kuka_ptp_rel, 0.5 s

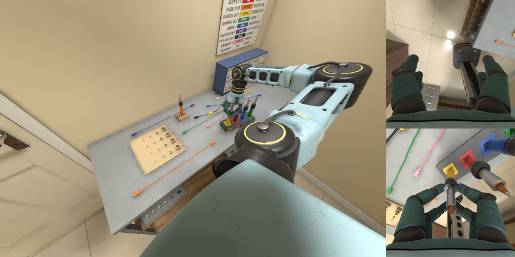R joints 66 112 -85 95 -78 76 -48, 259 -597 134, -5 9 -99, -88 -48 0, 18, tips 19 -17 130, 19 17 131, -19 6 127, -19 -6 127. L joints 136 67 -115 118 -67 98 -41, 391 268 328, 0 0 -100, 0 -100 0, 112, tips 19 66 131, 19 -66 131, -19 -66 131, -19 66 131. Torso joints 723. Base. Head -52 50. Camera 100 -62 619, 40 -51 -76, -78 -62 0

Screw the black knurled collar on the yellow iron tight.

R: PTP_REL {A1 1.19, A2 0.65, A3 -1.01, A4 0.89, A5 0.71, A6 -4.84, A7 53.66}
R: GRIP(1.6)
R: SET_thumb({thumb_x -0.1, thumb_y 5.3, thumb_z -2.4})
R: SET_index({index_x 0.0, index_y -6.5, index_z -4.0})
R: SET_middle({middle_x 0.0, middle_y -4.0, middle_z -2.0})
R: SET_ring({ring_x 0.0, ring_y 5.1, ring_z -3.0})
L: PTP_REL {A1 -0.04, A2 0.05, A3 -0.04, A4 0.08, A5 -0.07, A6 -0.06, A7 0.02}
